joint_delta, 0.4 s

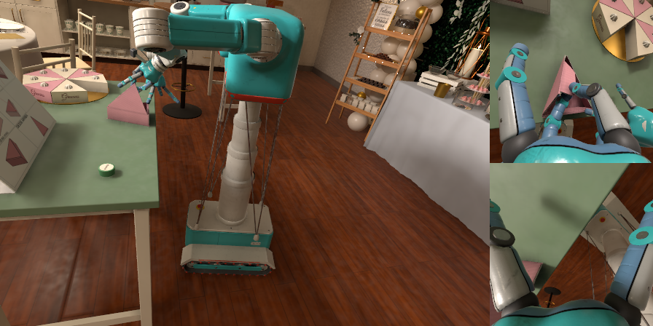R joints 80 35 -98 97 -98 54 85, 421 -77 821, 2 16 -99, -100 10 0, 126, tips 0 -104 100, 104 0 100, 0 104 101, -105 0 99. L joints 84 44 -94 125 -148 77 84, 464 101 951, 70 -11 -71, 60 -45 66, 0, tips 0 4 122, 76 0 121, 0 -4 123, -84 0 118. Torso joints 471. Base. Camera 178 1215 1346, -14 -84 -52, -99 7 15

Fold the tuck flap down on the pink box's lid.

R502493497493503509501500t500499499i501500499m500501499r498500497 L474503540508502525578502t500504500i500500500m500497500r499500500 B500500500
